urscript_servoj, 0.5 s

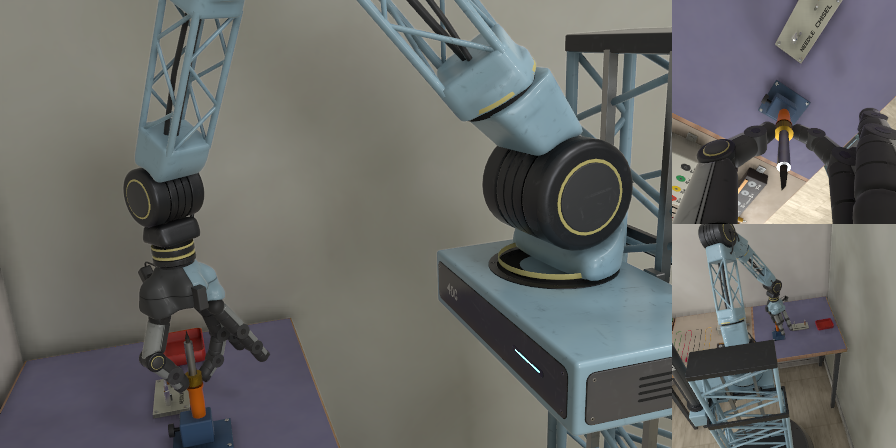R joints -6 34 -32 126 36 30 96, 540 -182 121, 0 1 -100, -87 -50 0, 17, tips 0 -22 175, 30 105 172, 0 19 177, -30 105 172. Torso joints 545. Camera 487 708 591, -19 -94 -29, -97 22 -7
servoj([-0.1091, 0.5856, -0.5601, 2.1984, 0.6352, 0.5247, 1.6776])
rq_move(226)
set_thumb([0.000, -0.022, 0.175])
set_index([0.030, 0.105, 0.172])
set_middle([0.000, 0.019, 0.177])
set_ring([-0.030, 0.105, 0.172])
set_torso([0.545])

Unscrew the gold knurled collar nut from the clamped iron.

servoj([0.1150, 0.5263, -0.2915, 2.2004, 0.3477, 0.4552, 0.8472])
rq_move(252)
set_thumb([0.000, 0.005, 0.162])
set_index([0.030, 0.102, 0.173])
set_middle([0.000, -0.024, 0.153])
set_ring([-0.030, 0.102, 0.173])
